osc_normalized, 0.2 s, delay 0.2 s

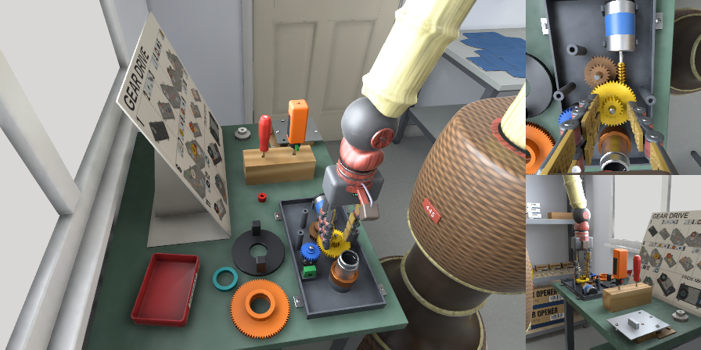R 448 34 72, 0 0 -100, -100 4 0, 38. Base. Camera 685 394 617, -15 -71 -69, -98 19 2

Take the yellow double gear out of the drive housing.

[-0.003, 0.003, -0.006, 0.000, 0.000, 0.000, 0.78, 0.000, 0.000, 0.000]
